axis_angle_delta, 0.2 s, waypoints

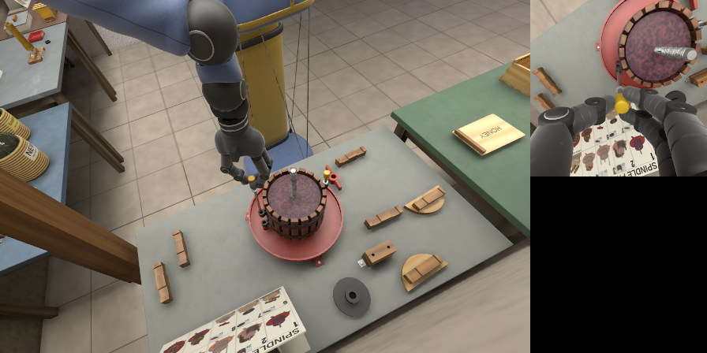R 714 -414 1099, 8 -3 -100, 61 79 3, 5, tips 0 -15 176, 15 14 178, -15 11 177. Base. Camera 1077 -493 1631, -54 18 -82, 47 88 -11

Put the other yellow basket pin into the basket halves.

position: -0.1 0.0 -0.5; rotation: 0.75 -0.66 -0.02 0.6; gripper: 0.0; thumb: 0.0 1.8 -0.8; index: 0.0 -1.7 -0.7; middle: 0.0 -1.2 -0.5
base: 0.0 0.0 0.0
